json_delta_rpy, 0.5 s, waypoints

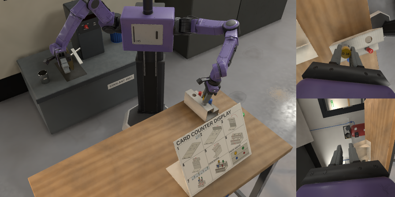R 555 -390 1220, 86 50 1, 1 -1 -100, 22. L 525 360 1016, 3 -24 -97, -99 -15 0, 27. Base. Camera 1693 151 2127, -72 -7 -69, -8 100 -2

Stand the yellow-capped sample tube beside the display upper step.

{"right": {"position": {"x": -0.7, "y": -0.7, "z": 0.1}, "rotation": {"roll": 0.1, "pitch": -0.1, "yaw": 0.0}}, "left": {"position": {"x": -0.8, "y": -0.4, "z": -8.4}, "rotation": {"roll": 0.0, "pitch": -0.1, "yaw": 0.0}, "grip": 0.01}}
